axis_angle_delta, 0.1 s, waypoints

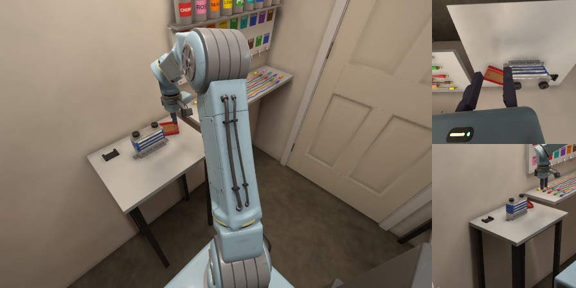R 538 -182 179, 0 0 -100, -19 98 0, 38. Base. Camera -1 127 635, 52 -50 -69, -70 -72 0

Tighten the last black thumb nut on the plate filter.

done
